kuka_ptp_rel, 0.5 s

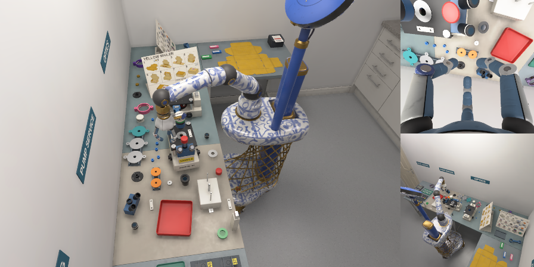R joints -40 41 -23 56 14 85 -50, 557 274 1137, 0 -1 -100, 32 95 -1, 40, tips 0 -28 147, 24 14 146, -24 14 147. Torso joints 592. Base. Camera 511 1114 2093, -9 -66 -75, -99 14 0

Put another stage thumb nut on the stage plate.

PTP_REL {A1 1.87, A2 8.66, A3 7.95, A4 -1.70, A5 -3.35, A6 -7.96, A7 -43.72}
GRIP(39.9)
